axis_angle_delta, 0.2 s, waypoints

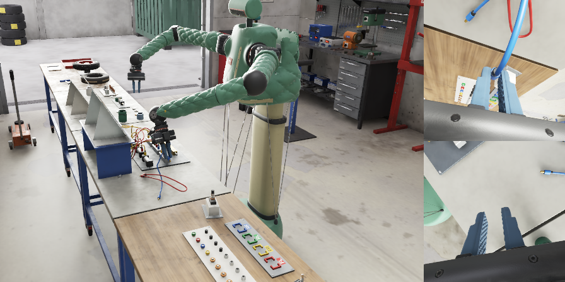R 656 -412 1096, 12 31 -94, 93 -36 0, 21. L 762 471 1013, -6 48 -88, -99 -13 0, 12. Base. Camera 1396 2230 1866, -41 -83 -38, -90 43 2

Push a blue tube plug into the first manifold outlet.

right position: 0.0 0.0 0.0; rotation: -0.82 0.57 0.01 0.1
left position: -1.6 -1.5 5.2; rotation: -0.93 -0.12 0.34 8.3; gripper: 0.0
base: 0.0 0.0 0.0
